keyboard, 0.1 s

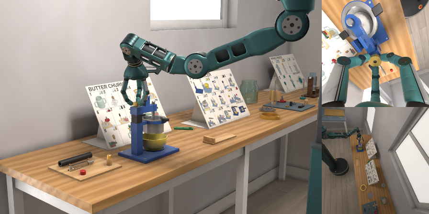R -97 332 1643, 0 100 0, -19 0 -98, 28, tips 0 -23 151, 19 11 151, -19 11 151. Base. Camera 567, 0 21 98, 100 0 0

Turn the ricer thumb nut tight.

> q10 z2 thumb 0 -2 0 index 2 0 0 middle -1 2 0
